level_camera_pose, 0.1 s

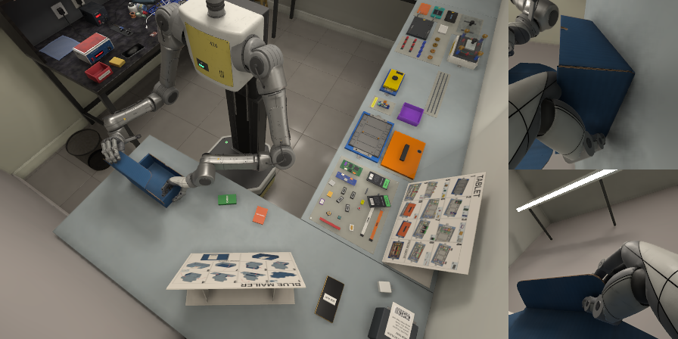R -551 870 526, 40 7 -91, -5 -99 -10, 2, tips 18 47 132, 24 68 134, 6 63 136, -11 59 130. L -379 1071 444, -45 70 -55, 83 10 -55, 8, tips 17 -39 133, 25 -62 133, 7 -64 136, -12 -66 132. Base. Camera 1092, 0 87 49, 100 0 0
R362717382540507409495401490002t500500500i500500500m500500500r500500500 L405768361455570445583510445008t500500500i500500500m500500500r500500500 B500500500

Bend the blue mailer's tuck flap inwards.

R362717381542515411485404477019t497488501i500510500m500510499r500509500 L405771360454566440583509445025t498510501i501488501m500491500r500492500
